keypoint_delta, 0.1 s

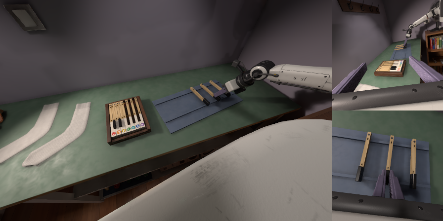R 311 452 507, -22 87 44, 89 0 45, 10. L -458 241 82, 71 12 70, 68 13 -72, 128. Base. Head -27 50. Camera 502, 0 77 64, 100 0 0

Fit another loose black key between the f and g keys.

R500497500509500504491500496 B500500500 E500500
